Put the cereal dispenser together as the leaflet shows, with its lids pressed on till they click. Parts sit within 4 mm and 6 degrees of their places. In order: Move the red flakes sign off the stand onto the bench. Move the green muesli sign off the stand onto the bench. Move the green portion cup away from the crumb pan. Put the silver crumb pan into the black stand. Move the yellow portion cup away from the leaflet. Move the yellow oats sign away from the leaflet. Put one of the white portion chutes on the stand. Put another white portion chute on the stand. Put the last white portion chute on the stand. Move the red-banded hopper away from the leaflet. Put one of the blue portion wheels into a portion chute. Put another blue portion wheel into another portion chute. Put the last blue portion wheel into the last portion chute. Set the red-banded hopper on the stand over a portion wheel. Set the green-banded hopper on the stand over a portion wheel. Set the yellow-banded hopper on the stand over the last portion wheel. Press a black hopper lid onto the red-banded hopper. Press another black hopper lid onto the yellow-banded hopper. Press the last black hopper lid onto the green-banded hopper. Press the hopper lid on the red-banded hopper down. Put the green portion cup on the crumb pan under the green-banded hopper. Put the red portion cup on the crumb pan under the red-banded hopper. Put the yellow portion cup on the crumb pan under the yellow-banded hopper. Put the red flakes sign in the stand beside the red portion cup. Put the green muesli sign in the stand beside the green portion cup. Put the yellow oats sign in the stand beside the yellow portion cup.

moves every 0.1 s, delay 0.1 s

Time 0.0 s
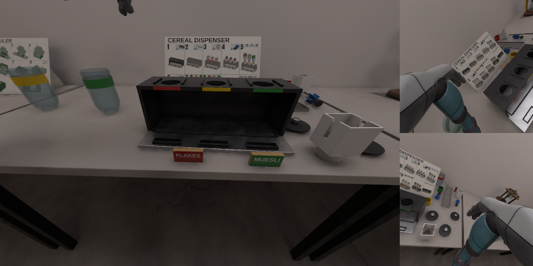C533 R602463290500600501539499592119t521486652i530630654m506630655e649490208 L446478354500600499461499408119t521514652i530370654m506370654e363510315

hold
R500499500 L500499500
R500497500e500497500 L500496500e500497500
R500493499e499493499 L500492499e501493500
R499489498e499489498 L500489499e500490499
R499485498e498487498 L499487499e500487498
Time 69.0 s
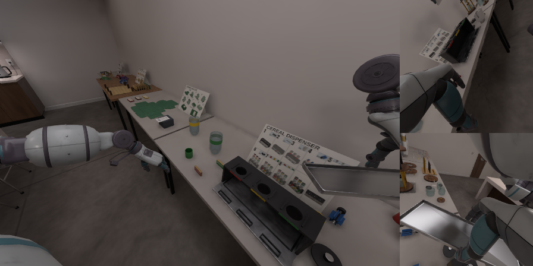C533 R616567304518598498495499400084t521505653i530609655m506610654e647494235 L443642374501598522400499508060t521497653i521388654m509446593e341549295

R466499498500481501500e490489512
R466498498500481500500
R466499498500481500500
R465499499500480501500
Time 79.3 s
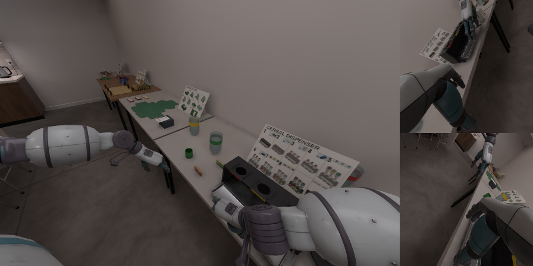C533 R527645314521596517433502574103t521496653i530620654m506620655e640549268 L443642374501598522400499508060t521497653i521388654m509446593e341550295

R491513496
R523515506
R538515506e529511461
R534514501e526517461
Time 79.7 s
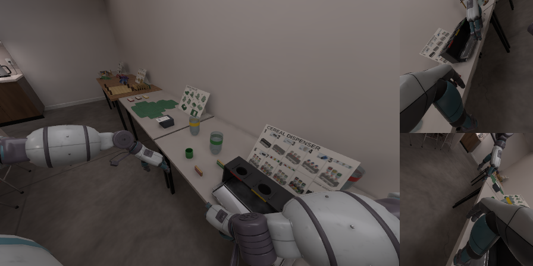C533 R526651312524596518431504572103t521496653i530620654m506620655e641555267 L443643374501598522400499508060t521497653i521388654m509446593e342549294

R520516499e515517475
R507515502e506517486
R500511502
R500504502
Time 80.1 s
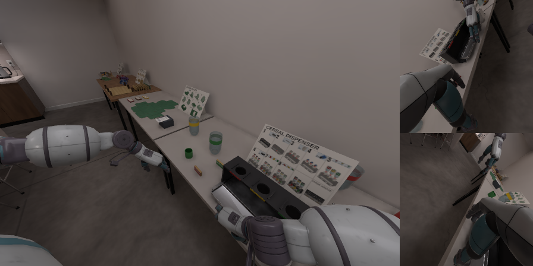C533 R533657313523596517431503572103t521496653i530620654m506620655e644562260 L443642374501598522400499508060t521497653i521388654m509446593e341549295

hold
hold
hold
hold
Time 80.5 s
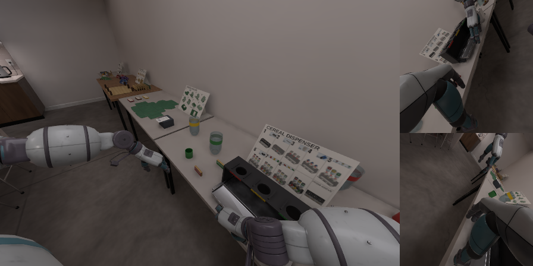C533 R533657313523596518431503572103t521496653i530620654m506620655e644562259 L443643374501598522400499508060t521497653i521388654m509446593e341550295

hold
R505502501
R510504503501501500500
R514503507
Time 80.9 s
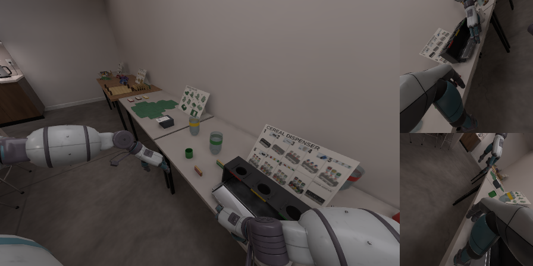C533 R535658313523596518431503572103t521496653i530620654m506620655e645562258 L443643374501598522400499508060t521497653i521388654m509446593e341550295

R515501510
R516499512
R515500511
R515500511m499500500
